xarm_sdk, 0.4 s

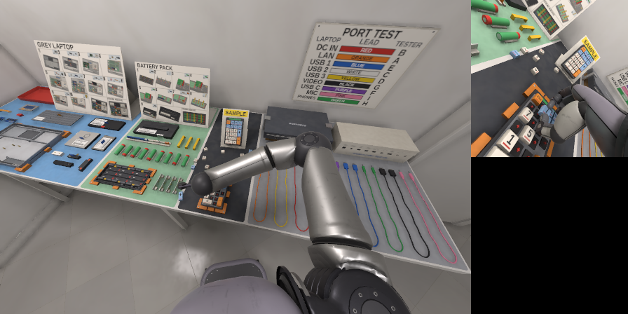R 445 27 37, 0 1 -100, 94 -35 0, 6, tips 15 25 91, 15 50 92, 6 37 56, -8 35 50. Base. Head -8 52. Camera 125 -11 612, 61 -9 -79, -14 -99 0
arm.set_servo_cartesian([445.1, 26.8, 36.9, -179.8, -0.3, 69.3])
arm.set_gripper_position(62)
arm.move_thumb(15.1, 25.0, 90.5)
arm.move_index(15.0, 50.2, 91.9)
arm.move_middle(5.8, 36.8, 55.6)
arm.move_ring(-8.3, 34.7, 49.7)
base.move(0.0, 0.0, 0.0)
head.move(-8.0, 52.1)

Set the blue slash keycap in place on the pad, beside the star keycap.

arm.set_servo_cartesian([446.4, 26.7, 26.6, -180.2, 0.0, 72.0])
arm.set_gripper_position(0)
arm.move_thumb(14.4, 28.0, 89.6)
arm.move_index(15.5, 46.0, 89.9)
arm.move_middle(5.8, 36.8, 56.0)
arm.move_ring(-8.3, 34.7, 49.6)
base.move(-0.1, 0.0, 0.0)
